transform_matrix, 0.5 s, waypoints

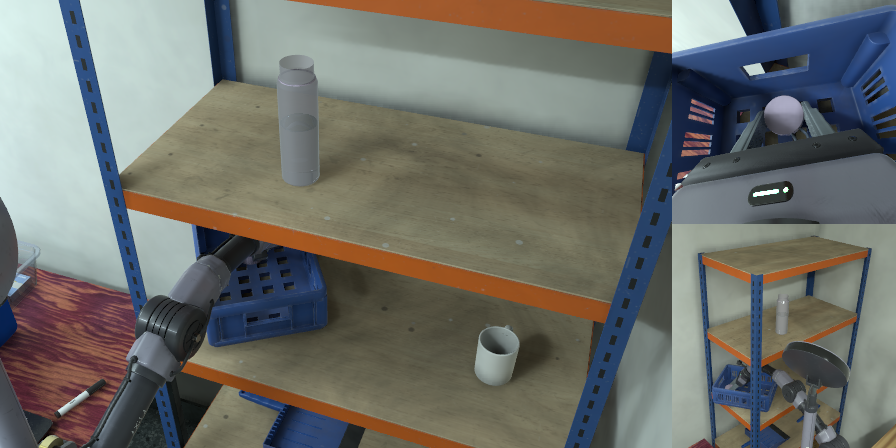R 529 568 34, 6 65 -76, 99 -10 -1, 60. Camera 162 -725 1150, 33 72 -62, 91 -42 0
matrix: 0.082 0.995 0.063 0.529 0.755 -0.104 0.647 0.568 0.650 -0.005 -0.760 0.034; gripper: 0.060

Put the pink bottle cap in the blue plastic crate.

matrix: 0.082 0.995 0.064 0.529 0.755 -0.104 0.648 0.568 0.651 -0.005 -0.759 0.034; gripper: 0.088
